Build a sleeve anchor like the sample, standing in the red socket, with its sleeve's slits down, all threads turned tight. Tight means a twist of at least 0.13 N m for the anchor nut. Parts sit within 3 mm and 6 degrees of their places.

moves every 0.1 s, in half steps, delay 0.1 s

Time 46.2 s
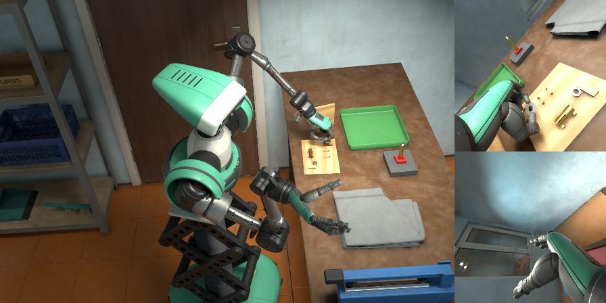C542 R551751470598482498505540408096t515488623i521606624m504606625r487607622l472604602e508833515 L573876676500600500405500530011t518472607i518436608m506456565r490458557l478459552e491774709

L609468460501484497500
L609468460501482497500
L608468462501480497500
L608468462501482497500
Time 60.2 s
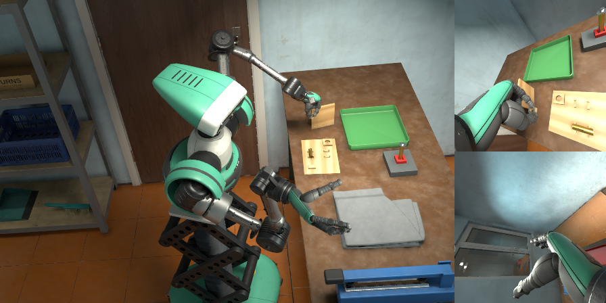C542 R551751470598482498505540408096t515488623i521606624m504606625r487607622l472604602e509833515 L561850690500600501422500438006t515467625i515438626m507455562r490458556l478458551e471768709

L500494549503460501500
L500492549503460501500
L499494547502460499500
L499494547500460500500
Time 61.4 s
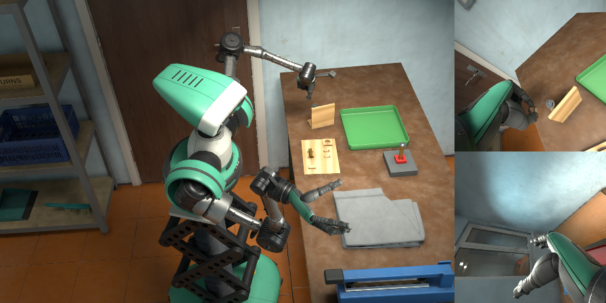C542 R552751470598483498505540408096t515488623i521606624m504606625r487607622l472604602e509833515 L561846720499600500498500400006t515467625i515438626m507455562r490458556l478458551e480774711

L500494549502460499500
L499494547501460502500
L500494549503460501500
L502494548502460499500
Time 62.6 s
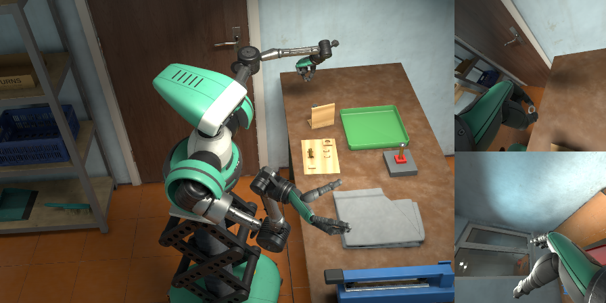C542 R552751470598483498505540408096t515488623i521606624m504606625r487607622l472604602e509833515 L561842749500600500574500433006t515467625i515438626m507455562r490458556l478458551e498793712

L499496509501492502500t502490497r500499500
hold
L502498499
hold
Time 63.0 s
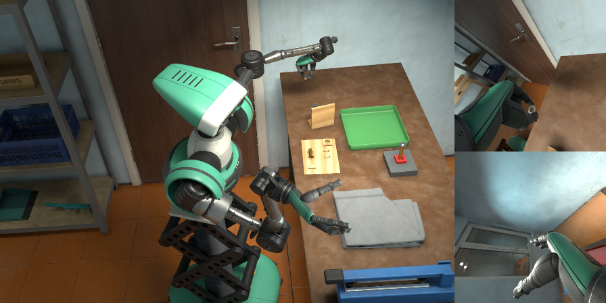C542 R552751470598482498505540408096t515488623i521606624m504606625r487607622l472604602e509833515 L561842751499600500579501439006t516467625i515438626m507455562r490457556l478458551e501796711

B500501499
B498504490
B496511473
B493519455
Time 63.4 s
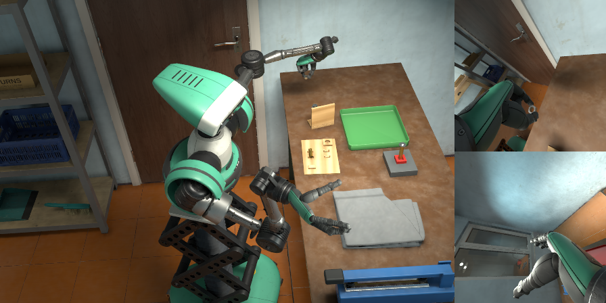C542 R550751470598483497504540408096t515488623i521606624m504606625r487607622l472604602e508833515 L563841751499600500578501438005t516467624i515438626m507455562r490457556l478458551e502796711

B491526442
B490528438
Lt500490497 B491526440
B493521451
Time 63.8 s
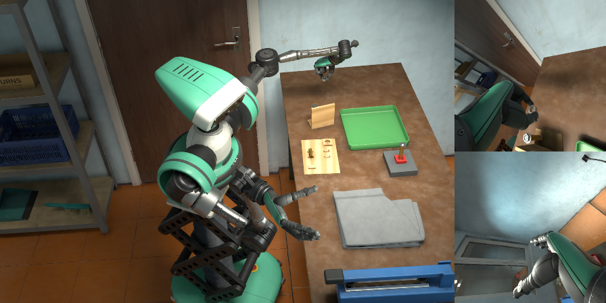C542 R530751467597482482490540409096t515488623i521606624m504606625r487607622l472604602e495833517 L585841743499600500568501427005t516467624i515438626m507455562r490457556l478458551e518796713

B495514467
B498506484
B497505486
B493510472
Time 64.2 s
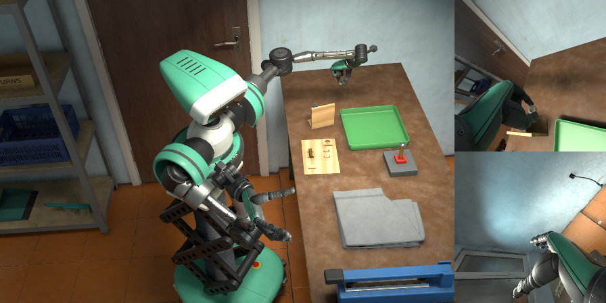C542 R517751466594483472481539410096t515488623i521606624m504606625r487607622l472604602e487833520 L600842735499600500560501420005t516467624i515437626m507455562r490457556l478458551e530796712

B487517453
B484522442
B483525438
B485523441
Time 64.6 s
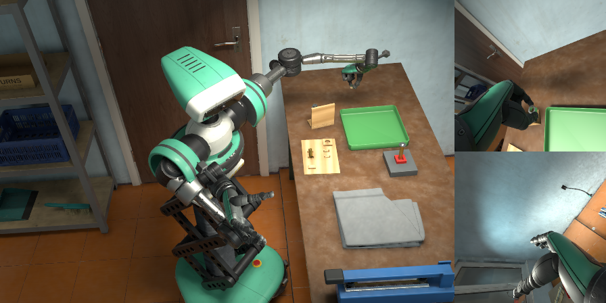C542 R499751466591483461471540413096t515488623i521606624m504606625r487607622l472604602e476833524 L612841724499600501551501414005t516467624i515437626m507455562r490457556l478458551e541796709

B488518452
B492511469
B496505485
B495504485
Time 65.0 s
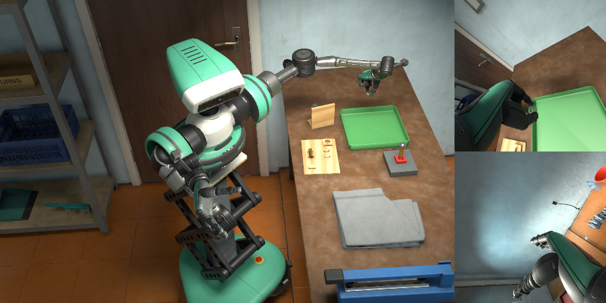C542 R479751472584483449459539418096t515488623i521606624m504606625r487607622l472604602e463833531 L626842711499600501538501408005t516467624i515437626m507455562r490457556l478458551e554796705

L497498499499500498500 B490509471
B483515452
B479518441
B477519437
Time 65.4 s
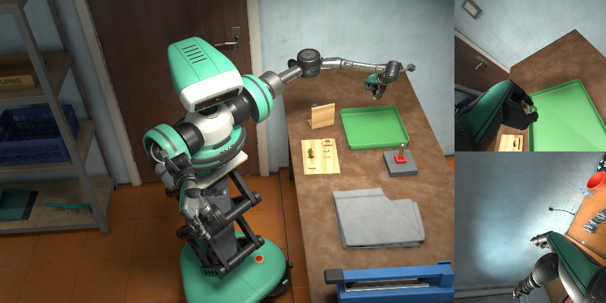C542 R466751473580483443452540422096t515488623i521606624m504606625r487607622l472604602e455833535 L632841700500600501531501405005t516467624i515437626m507455562r490457556l478458551e559795702

B479518442
B484514453
B490508471
B495504485
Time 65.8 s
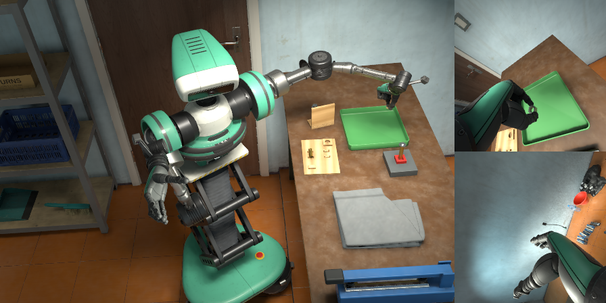C542 R440750486570482430440539430096t515488623i521606624m504606625r487607622l472604602e440833547 L641842682500600500515500401005t516467624i515437626m507455562r490457556l478458551e570795695

B494503484
B488506469
Lt499490497 B479509451
B474512440
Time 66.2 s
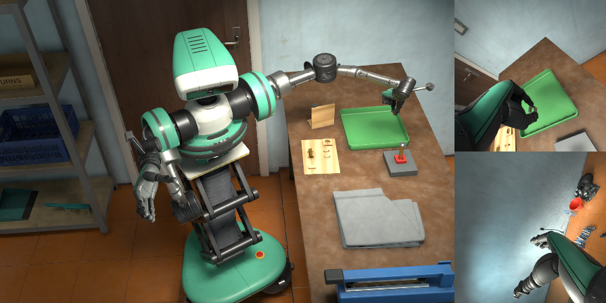C542 R431751489565483426436540434096t515488623i521606624m504606625r487607622l472604602e434833552 L644842672500600501508501400005t516467624i515437626m507455562r490457556l478458551e573795691

B473513437
B476512442
B482509455
B489505473
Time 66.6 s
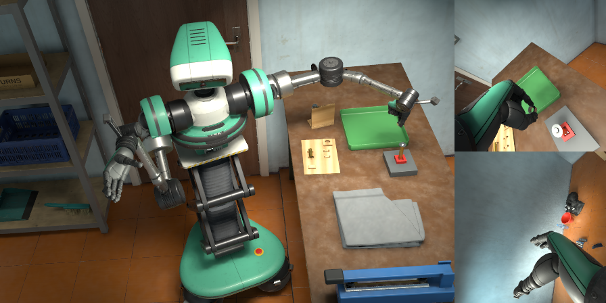C542 R403750509551482416426540446096t515488623i521606624m504606625r487607622l472604602e418833568 L645841653500600500491500400005t514466624i515437626m507455562r490457556l478458551e579795681

hold
hold
hold
hold
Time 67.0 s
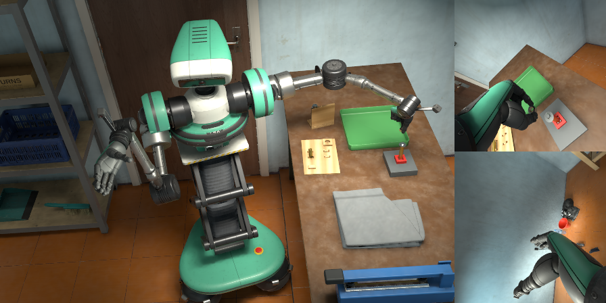C542 R397751513547483414423540450096t515488623i521606624m504606625r487607622l472604602e414833573 L645842646500600501486501401005t514466624i515437626m507455562r490457556l478458551e580795678

L501498502
hold
hold
Lt502490497
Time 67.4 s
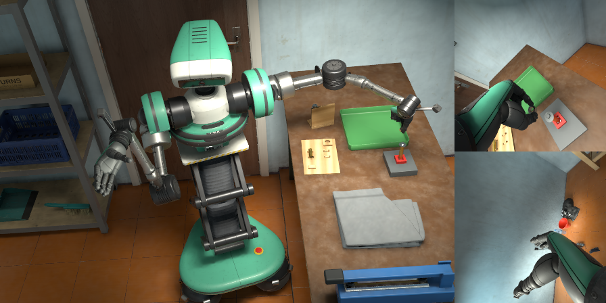C542 R397751513547482414423540450096t515488623i521606624m504606625r487607622l472604602e414833573 L645841646500600500486500401005t514466624i515437626m507455562r490457556l478458551e580795678

hold
hold
L498510501
L496522499
